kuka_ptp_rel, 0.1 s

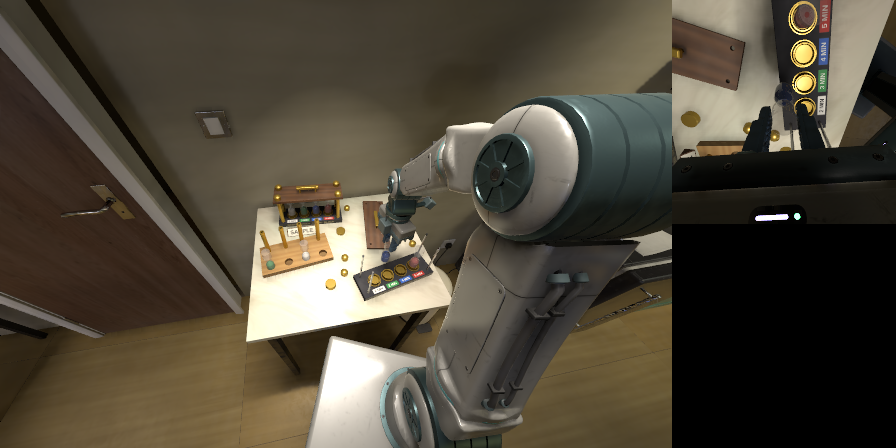R joints -19 12 -4 123 1 45 69, 436 98 151, 0 0 -100, -83 -56 0, 27. Torso joints 503. Base. Head 13 48. Camera 0 167 693, 65 15 -74, 22 -98 0

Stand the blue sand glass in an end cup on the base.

PTP_REL {A1 1.46, A2 0.14, A3 -0.66, A4 0.77, A5 0.20, A6 -0.89, A7 -2.27}
GRIP(25.0)
